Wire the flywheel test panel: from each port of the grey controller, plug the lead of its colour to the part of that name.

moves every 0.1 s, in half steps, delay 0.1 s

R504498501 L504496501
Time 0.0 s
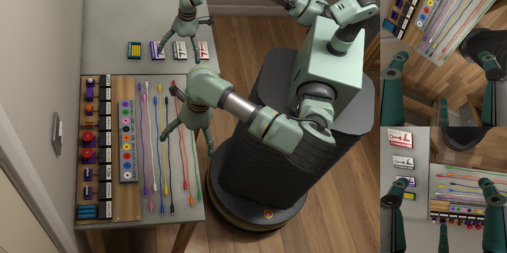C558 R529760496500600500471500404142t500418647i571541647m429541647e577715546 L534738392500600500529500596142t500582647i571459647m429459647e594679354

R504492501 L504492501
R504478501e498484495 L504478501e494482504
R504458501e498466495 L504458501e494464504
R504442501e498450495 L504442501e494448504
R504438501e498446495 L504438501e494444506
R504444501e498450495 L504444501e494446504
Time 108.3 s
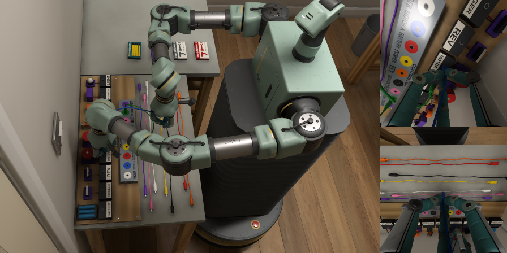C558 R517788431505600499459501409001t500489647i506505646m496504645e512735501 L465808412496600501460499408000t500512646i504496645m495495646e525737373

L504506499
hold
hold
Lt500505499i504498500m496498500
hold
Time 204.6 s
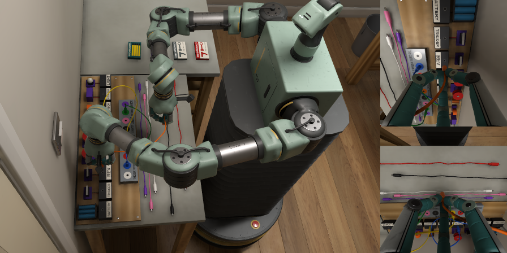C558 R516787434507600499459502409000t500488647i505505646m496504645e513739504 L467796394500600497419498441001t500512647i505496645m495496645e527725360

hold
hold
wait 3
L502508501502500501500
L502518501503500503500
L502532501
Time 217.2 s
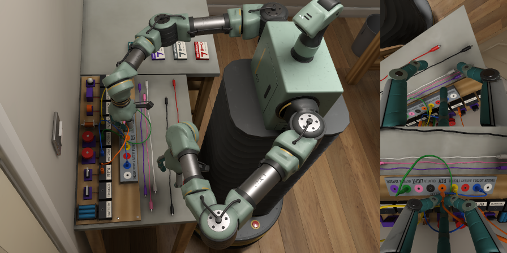C558 R483795430508600497459501409000t500488647i505505646m496504645e513738493 L528796386501600496510496401066t500538647i537479649m463479649e551731323

Li495503501m505503501
Li494503500m505503500
Li494504500m506503500
Li494504500m506503500
Li494504500m506503500
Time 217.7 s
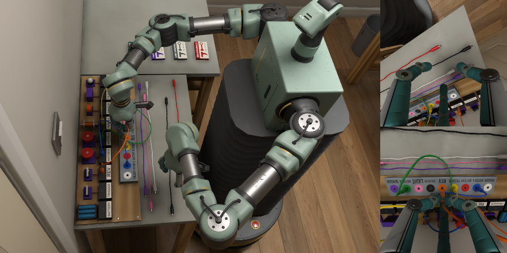C558 R483795430508600497459501409000t500488647i505505646m496504645e513738493 L528796386501600496510496401054t500538647i529483649m470483649e551731323

Li493504499m506504499
Li493504499m506504499
Li493504498m506504499
R502508501 Li493504498m506503499
R502520501499500502500 Li494503498m506503499
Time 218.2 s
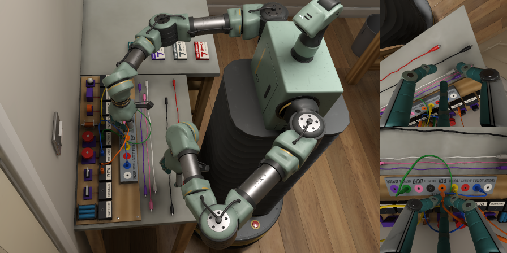C558 R483796430508600497459501409000t500488647i505505646m496504645e513738493 L528796386501600496510496401038t500538647i518490648m480489648e551731323

R504534501499500504500 Li495503499m506503499
R503538503498500506500 Lm505503499
R503534503
R501526503
R502520501
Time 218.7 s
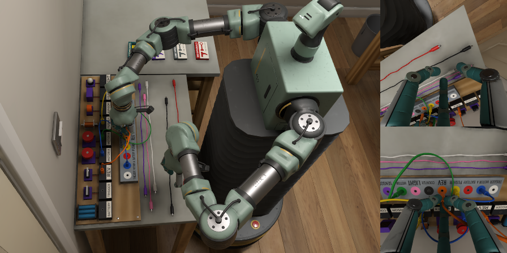C558 R483803430505600497459499409000t500488647i505505646m496504645e514743494 L528796386501600496510496401030t500537647i514492647m486492647e551731323

R502516501
R503514503
R501514503
R503518503
R503522503
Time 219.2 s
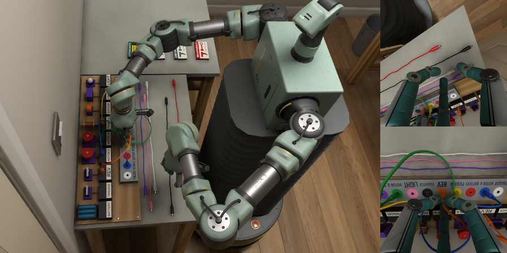C558 R483807429505600496459499409000t500488647i505505646m496503645e515745493 L528796386501600496510496401029t500537647i513492647m487492647e551731323

R503526503
R503526503
hold
R506514502
R506508502
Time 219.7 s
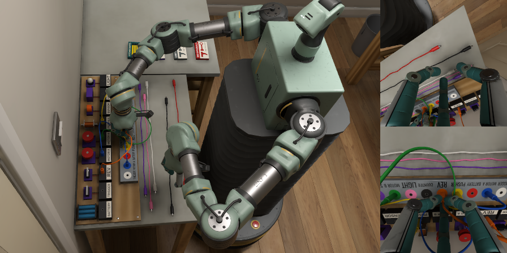C558 R483808429504600496459498409000t500488646i505506646m496503645e515746493 L529796386501600496510496401029t500537647i513492647m487492647e551731323

R506502502
hold
hold
R506502502
hold
hold
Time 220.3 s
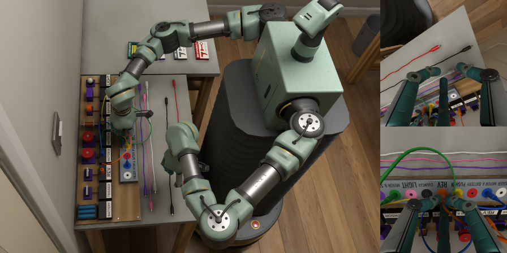C558 R483808429505600497459499409000t500488646i505506646m496504645e515746493 L528796386501600496510496401029t500537647i513492647m487492647e551731323

Rt500497499i503501500m496502500
Rt500495499i504502500
Rt500495499
Rt500495499i504502500m496502500
Rt500495499i504502500m496502500
R503496503t500494499i503502500m494503501
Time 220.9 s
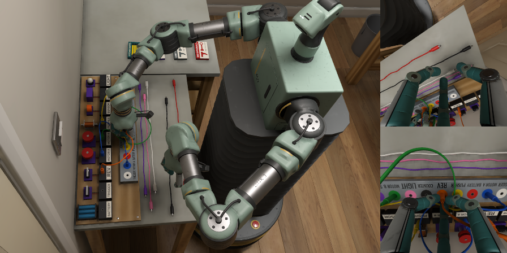C558 R483809429505600497459499409012t500481645i510508645m492506644e515746493 L528796386501600496510496401029t500537647i513492647m487492647e551731323

Rt500492501m494503503
Rt500490502i502500501m496501503
Rt500489502i502499501
Rt500490501
Rt500493500
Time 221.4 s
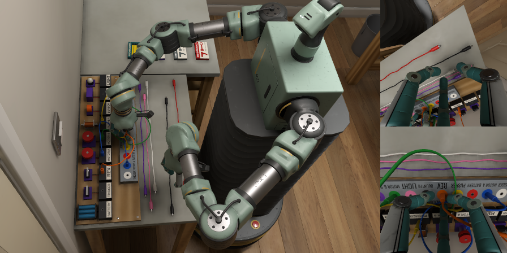C558 R483809429505600497459499409027t500466647i513508646m487508647e515746493 L528796386501600496510496401029t500537647i513492647m487492647e551731323

Rt500496500
hold
hold
R502494505
R504490506
R504486508
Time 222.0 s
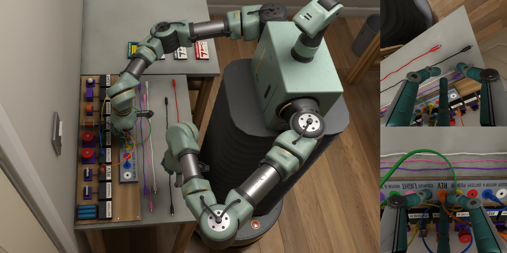C558 R484808430505600497459499409029t500463646i513508646m487508647e515746494 L528796386501600496510496401029t500537647i513492647m487492647e551731323

R504486508
R504484508502500501500
R506486508
R506484506
R506486508499500502500
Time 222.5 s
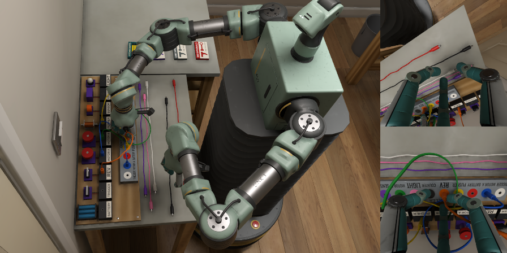C558 R484806431505600497459500409029t500463646i513508646m487507647e514744495 L528796386501600496510496401029t500537647i513492647m487492647e551731323

R504484508
R504486508
R504484508
R506486508
R506486508
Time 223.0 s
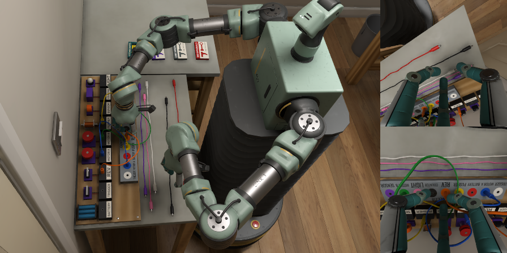C558 R484803432504600497459499409029t500463646i513508646m487507647e514743497 L528796386501600496510496401029t500537647i513492647m487492647e551731323

R506486508502498501500
R504484508
R504484506
R504486506
R504486508
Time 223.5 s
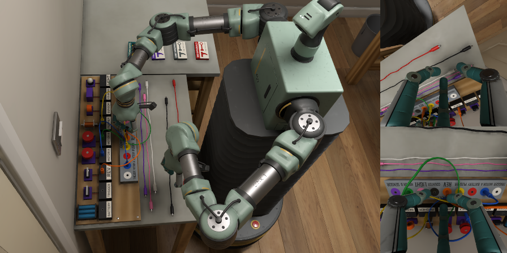C558 R485800433504600498460500408029t500463646i513508646m487507647e513741498 L528796386501600496510496401029t500537647i513492647m487492647e551731323

R506486508499502502500
R506484508
R506486508
R504486508
R504486508
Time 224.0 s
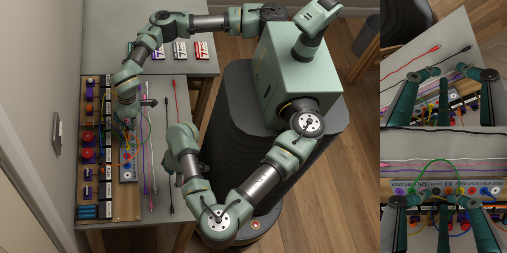C558 R486797435503600498459499409029t500463646i513508646m487507647e513740500 L528796386501600496510496401029t500537647i513492647m487492647e551731323

R504486508
R504484508
R506484508502498501500
R506484508
R506486506
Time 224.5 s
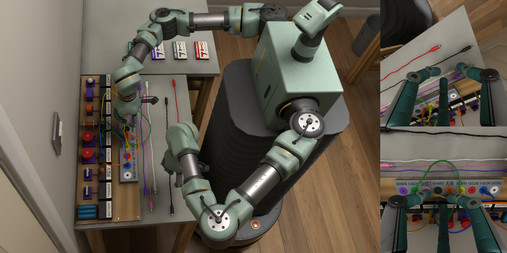C558 R486795436503600499460500408029t500463646i513508646m487507647e513738502 L528796386501600496510496401029t500537647i513492647m487492647e551731323

hold
R503494503
hold
hold
R515496505
R532494507
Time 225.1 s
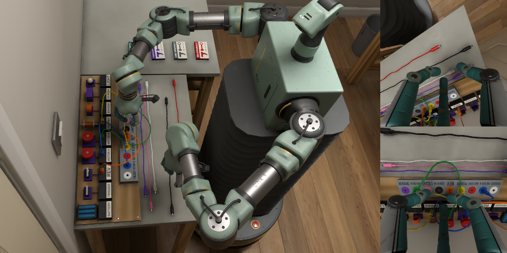C558 R487794436503600499460500408029t500463646i513508646m487507647e513737502 L528796386501600496510496401029t500537647i513492647m487492647e551731323

R563490509
R589484511
R607482520
R606484530500496500500
R584492550500490500500 L501500503
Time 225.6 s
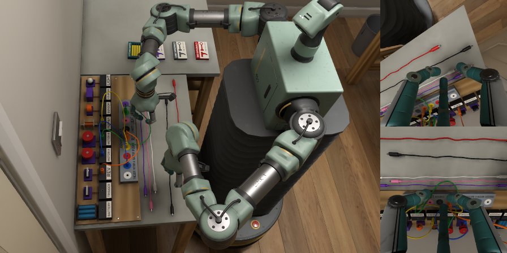C558 R507791440502600499461500408029t500463646i513508646m487507647e514739509 L528796386501600496510496401029t500537647i513492647m487492647e551731323

R551502573502482501500 L502506507
R514514600502476501500 L500522513499500502500
R488520616504470501500 L500538519
R473524628504466501500 L493554521
R469524629504464501500 L483560518
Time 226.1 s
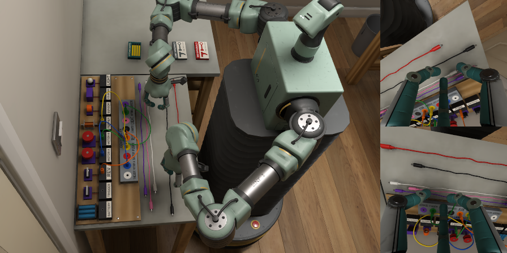C558 R509794460501600501478501402029t500463646i513508646m487507647e519738529 L528802389501600496510495401029t500537647i513492647m487492647e550735325

R468524631504464501500 L468552508499498502500
R469524627504466501500 L456538500
R472528619504468501500 L442524495
R474536605504472501500 L441516494
R482546578504478501500 L449510495
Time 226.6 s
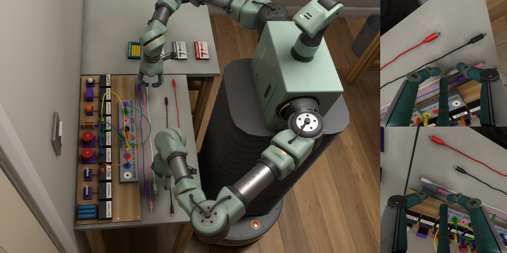C558 R501802490500600503506503400029t500463646i513508646m487507647e530736550 L516811389500600495511495401029t500537647i513492647m487492647e547740329

R489554551502486501500 L463508496
R495552526 L480504497
R499544510
R502526501 L499498497
R503512499
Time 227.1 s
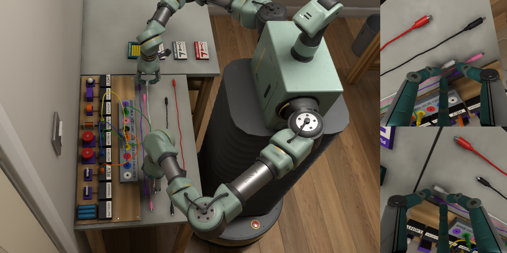C558 R500812495500600504510504401029t500463646i513508646m487507647e533741554 L512812389500600495511495401029t500537647i513492647m487492647e546741331

hold
hold
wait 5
R501496496 L503498499
hold
hold
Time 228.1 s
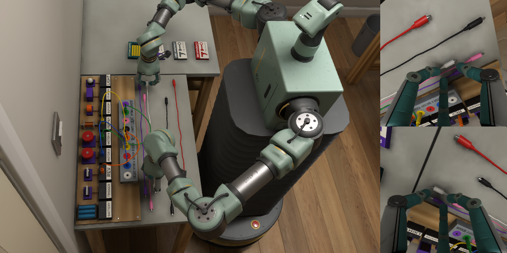C558 R500812494499600504510504401029t500463646i513508646m487507647e533741553 L512812389500600495511495401029t500537647i513492647m487492647e546741331

L503498499
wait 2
L503506499
L503516499
L501528498
L500530500
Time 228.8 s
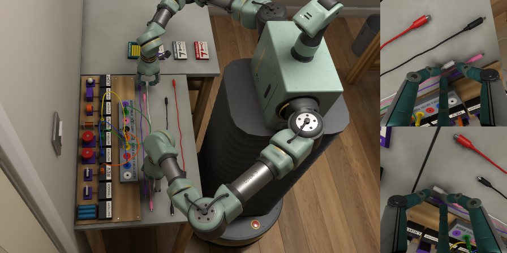C558 R500812494499600504510504401029t500463646i513508646m487507647e533741553 L512815388500600495511495401029t500537647i513492647m487492647e546742331

L500528500
L502524501
L503516499500500500500
L503510499
L503504499
